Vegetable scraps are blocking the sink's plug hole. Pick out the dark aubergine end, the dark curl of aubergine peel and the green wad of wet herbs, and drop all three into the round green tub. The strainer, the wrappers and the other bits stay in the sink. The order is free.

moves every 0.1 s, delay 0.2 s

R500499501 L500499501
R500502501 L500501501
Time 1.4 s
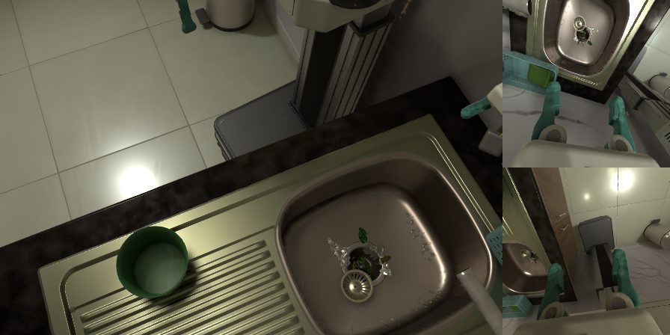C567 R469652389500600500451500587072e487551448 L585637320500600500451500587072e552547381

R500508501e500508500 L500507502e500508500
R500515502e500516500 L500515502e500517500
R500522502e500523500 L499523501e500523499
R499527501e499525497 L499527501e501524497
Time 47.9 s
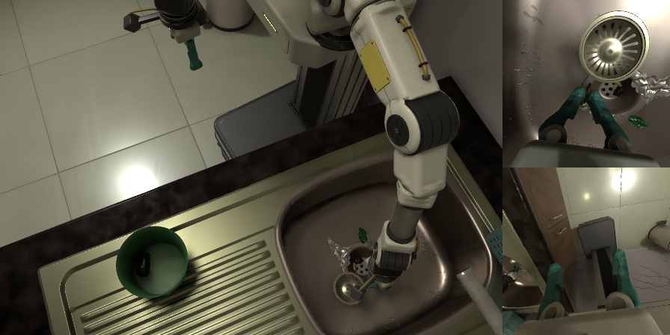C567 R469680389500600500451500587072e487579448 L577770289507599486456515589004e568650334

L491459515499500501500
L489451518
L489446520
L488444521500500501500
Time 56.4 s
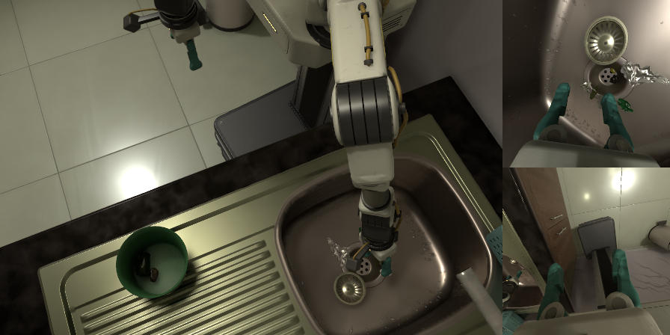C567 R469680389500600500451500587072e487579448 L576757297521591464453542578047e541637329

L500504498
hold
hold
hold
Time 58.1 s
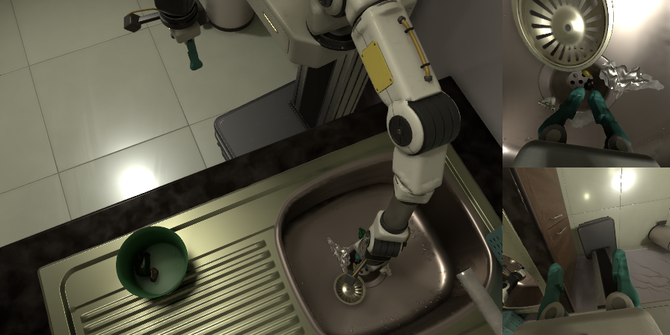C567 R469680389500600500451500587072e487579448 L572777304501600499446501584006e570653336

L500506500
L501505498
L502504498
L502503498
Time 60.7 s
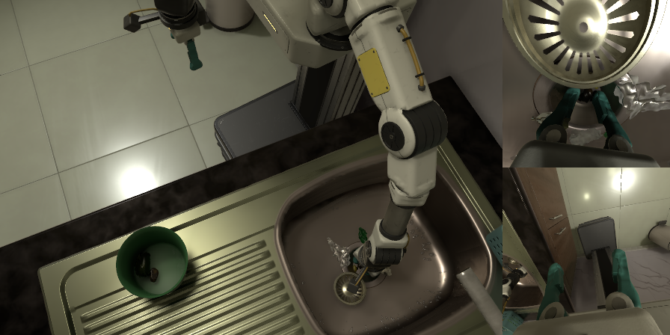C567 R469680389500600500451500587072e487578448 L574784301500600500439500580019e570663338

L500501501500500500495
hold
L500502501
hold
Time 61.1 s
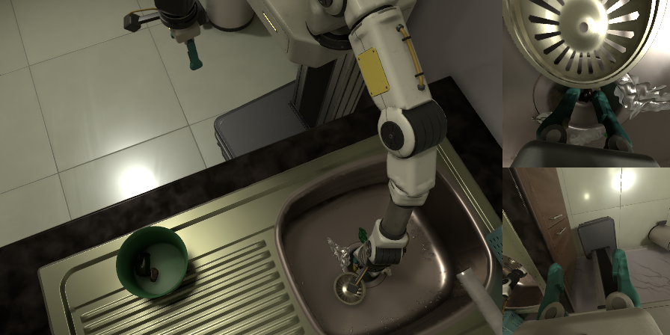C567 R469680389500600500451500587072e487579448 L574784301500600500439500580019e570663339

hold
L499502501500500500497
hold
L499502501500500500496
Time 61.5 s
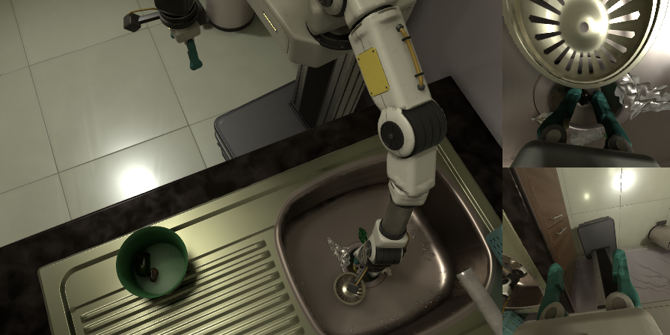C567 R469680389500600500451500587072e487579448 L574784301500600500440500580015e570663339

hold
L500502501
hold
L500502501500500500497
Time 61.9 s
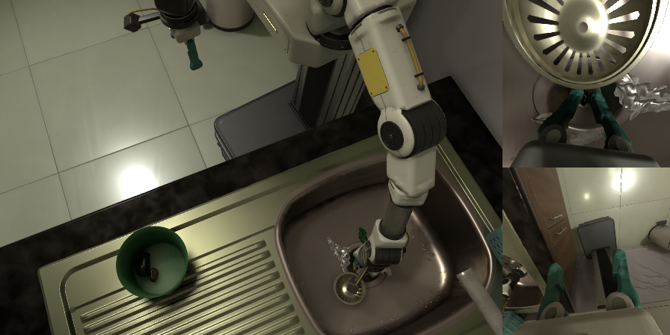C567 R469680389500600500451500587072e487579448 L574784301500600500440500580009e569663339

hold
hold
hold
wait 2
L499495501
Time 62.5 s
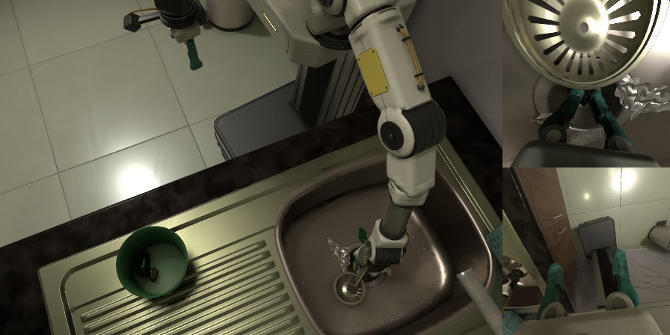C567 R469680389500600500451500587072e487579448 L574784301500600500440500580008e569663339

L499488501
L500480501
L500478502
L500479502
L500483501
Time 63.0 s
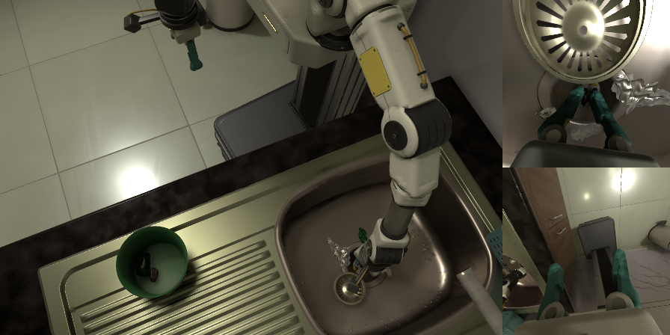C567 R469680389500600500451500587072e487579448 L574781301500600500440500580008e570659337

L500490500
L500496501
L500499501
hold
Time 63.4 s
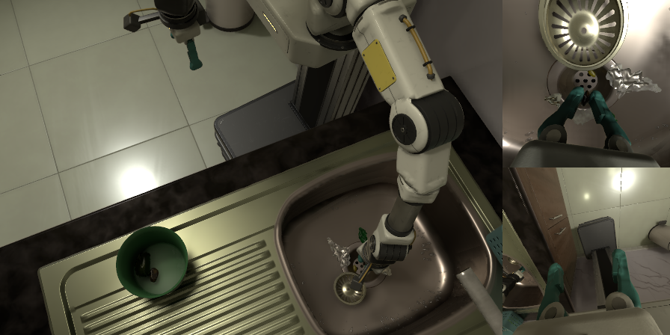C567 R469680389500600500451500587072e487579448 L574774301500600500440500580008e571652336

hold
L498487502499500500500
L496473503497500499500
L494457505496500499500
L493448507495500499500
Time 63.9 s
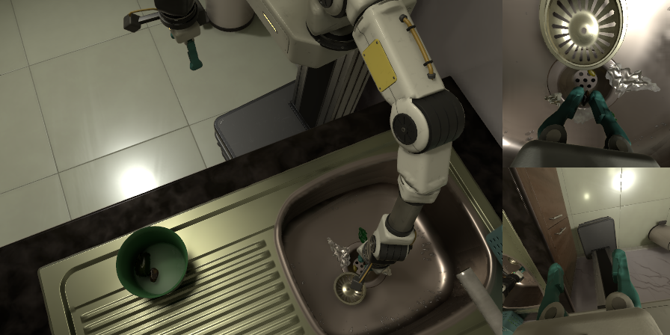C567 R469680389500600500451500587072e487579448 L573773301500600500440500580008e571650335

L492441507495500499500
L491440507495500499500
L490440507495500499500
L488440507495500498500
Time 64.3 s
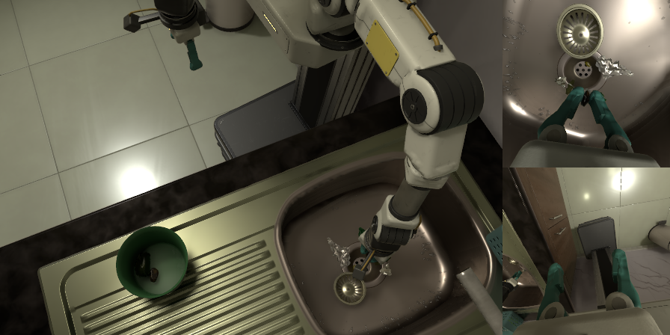C567 R469680389500600500451500587072e487579448 L571754303502600493440507579008e568629334

L483441505495500499500
L478443503494500499500
L472446502495500501500
L466450500495501502500
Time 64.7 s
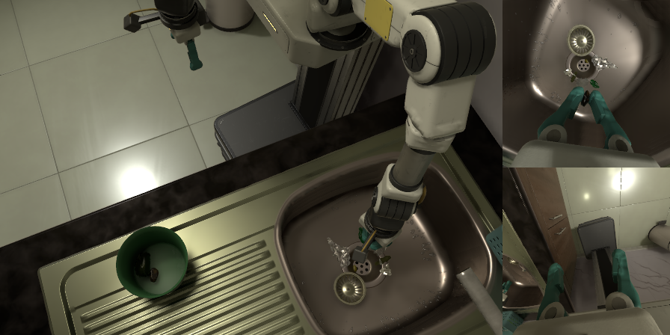C567 R469680389500600500451500587072e487579448 L566731305504599486440514579008e561606340

L460455498495501503500
L455460496495501503500
L450467494496500503500
L446473493496500503500
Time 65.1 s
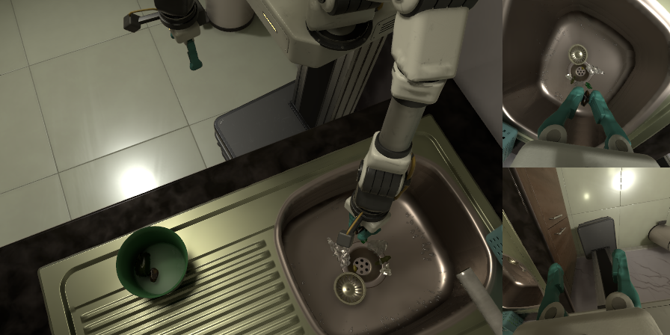C567 R469680389500600500451500587072e487579448 L553711305502597478440519578008e553590351

L442479492498500503500
L441485491500501504500
L440491491501501504500
L441496490501501504500
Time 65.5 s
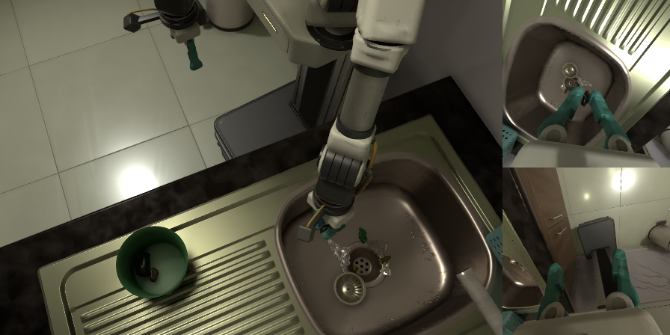C567 R469680389500600500451500587072e487579448 L533700302498596473439520577008e542584358

L441498490501501504500
L440499490501500504500
L441498490501500504500
L441498490501501504500
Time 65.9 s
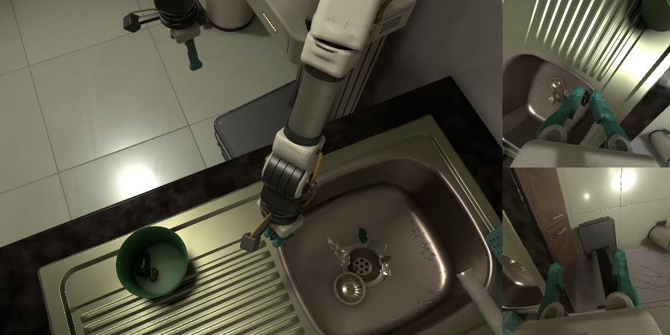C567 R469680389500600500451500587072e487579448 L509698298493597475439516578008e533586356

L441498490500501504500
L441499490500501504500
L443502491500501504500
L447507492501500504500
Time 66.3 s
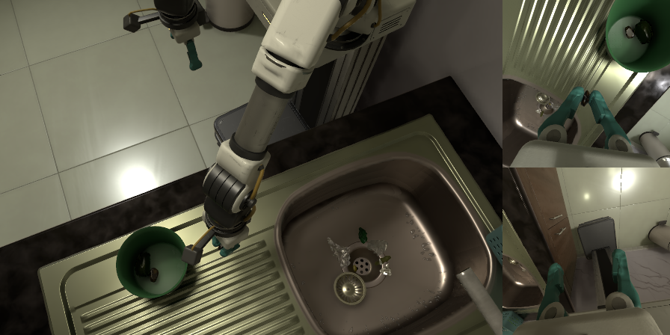C567 R469680389500600500451500587072e487579448 L486698294489597477439512578008e523593352

L456513493502500503500e481530487
L466519495502500501500e483532487
L475524497502501499500
L480527499503500499500
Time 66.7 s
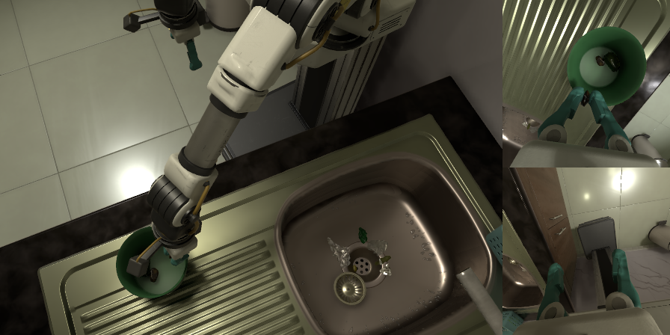C567 R469680389500600500451500587072e488578448 L464701291485597479439507579008e514603348

L484526499503500499500
L487522500502500499500
L493513500
hold
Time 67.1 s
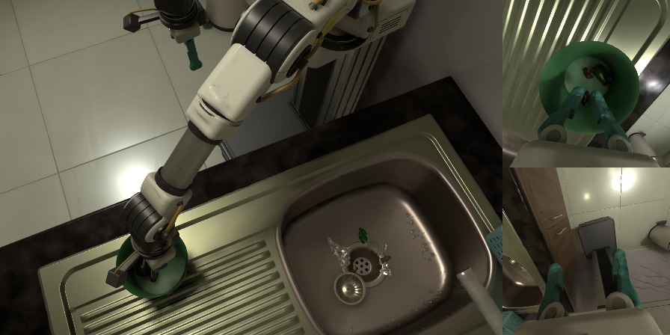C567 R469680389500600500451500587072e488579448 L455711290486598484439505579008e508616344

hold
hold
hold
L501499501500500500523
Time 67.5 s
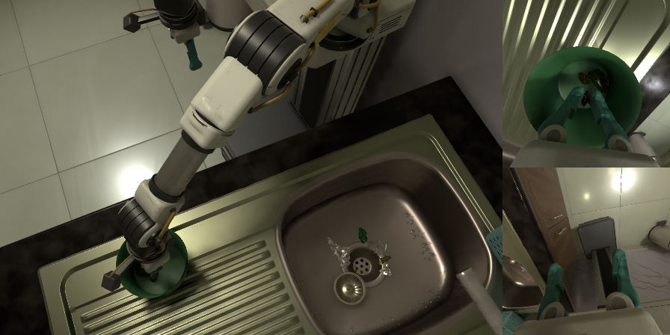C567 R469680389500600500451500587072e488579448 L453715289487598484439505579008e506620344

hold
hold
hold
hold
hold
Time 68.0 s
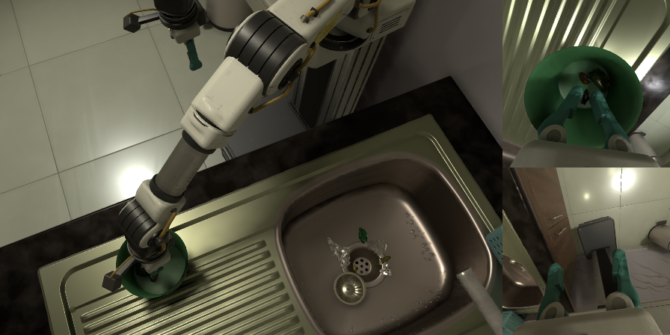C567 R469680389500600500451500587072e488579448 L453715289487598484439504579020e506620344

hold
hold
hold
L500486501
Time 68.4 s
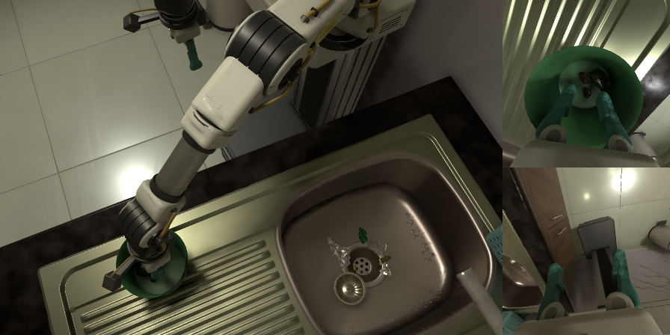C567 R469680389500600500451500587072e488579448 L453715289487598484439505579031e506620344

L501472502500500500540
L505457507500500500540
L510451513500500500540
L514449519500500500540
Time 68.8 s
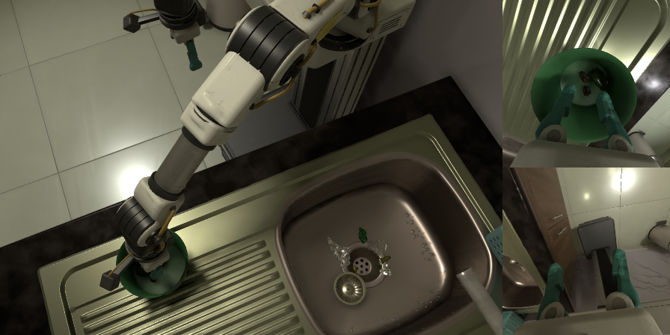C567 R469680389500600500451500587072e488579448 L453710289487598484439505579031e507616345

L517454522500500500531
L516464520
L512474516
L506486509
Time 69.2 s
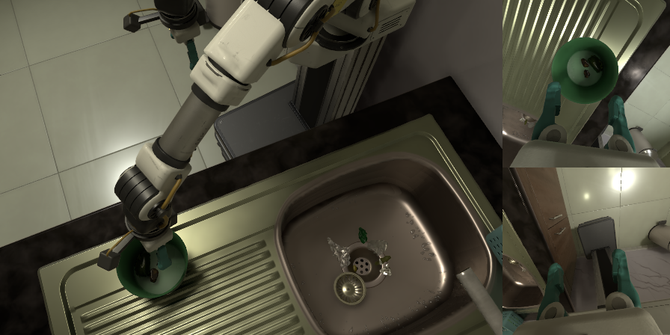C567 R469680389500600500451500587072e488579448 L458692295486598484439505579071e513600351

hold
hold
hold
hold
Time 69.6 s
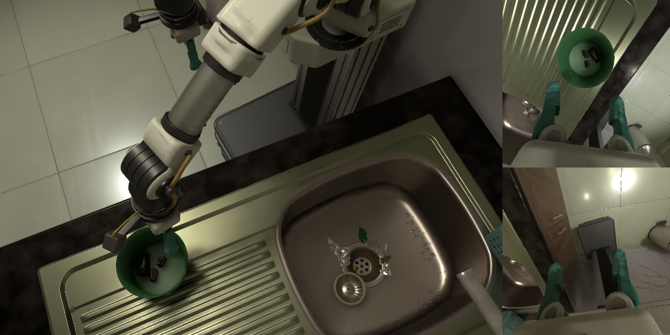C567 R469680389500600500451500587072e487579448 L461685299487598484439505579072e516594355

hold
hold
hold
hold
